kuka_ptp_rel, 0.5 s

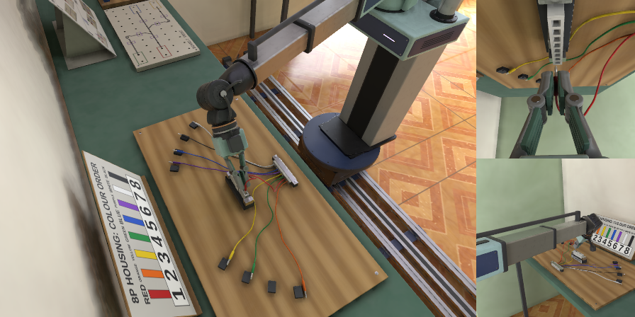R joints -16 85 203 191 -141 76 99, 867 381 81, 0 64 -77, -100 0 0, 5. Torso joints 658. Camera 1098 769 747, -30 -54 -78, -88 47 1

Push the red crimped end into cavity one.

PTP_REL {A1 -0.31, A2 -0.47, A3 0.9, A4 0.9, A5 -1.54, A6 -0.28, A7 0.38}
GRIP(0.0)
